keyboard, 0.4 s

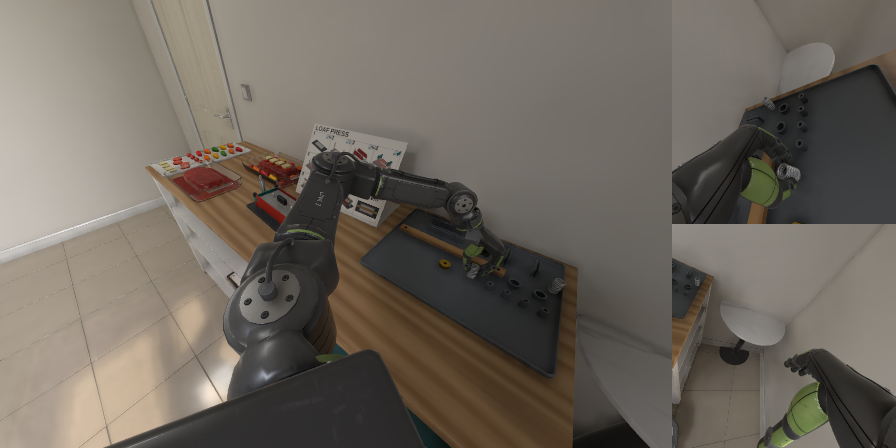R 339 135 -272, 0 100 0, 94 0 33, 96, tips 15 -12 123, 21 106 124, 4 106 125, -13 107 122, -28 104 102. L 375 462 409, -1 100 0, -98 -1 21, 15, tips 15 -30 124, 24 -59 125, 7 -60 125, -10 -40 63, -21 -39 57. Base. Head 71 37. Camera 500, 0 61 80, 100 0 0

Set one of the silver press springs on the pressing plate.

L> a30 r48 w17 q5 x14 index 0 3 -1 middle 0 1 0 ring 0 0 -4 little 1 0 -2
